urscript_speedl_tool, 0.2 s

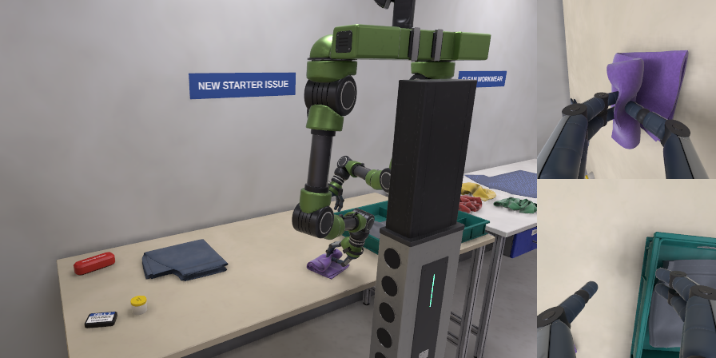R 310 684 1803, -7 99 12, 75 -2 66, 79, tips 0 -49 146, 12 47 147, -12 47 147. L 266 758 1453, -53 66 53, 47 75 -47, 4, tips 0 7 141, 12 -14 146, -12 -14 146. Base. Camera 815, 0 28 96, 100 0 0

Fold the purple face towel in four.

speedl(in_tool([0.000, 0.000, 0.000, 0.00, 0.00, 0.00]), a=5) # right
rq_move(95) # right
set_thumb([0.000, 0.000, 0.000]) # right
set_index([0.000, 0.000, 0.000]) # right
set_middle([0.000, 0.000, 0.000]) # right
speedl(in_tool([0.002, 0.009, -0.008, 0.33, -0.02, -0.02]), a=5) # left
rq_move(255) # left
set_thumb([0.000, 0.000, 0.000]) # left
set_index([0.000, 0.000, 0.000]) # left
set_middle([0.000, 0.000, 0.000]) # left
set_base([0.000, 0.000, 0.00])
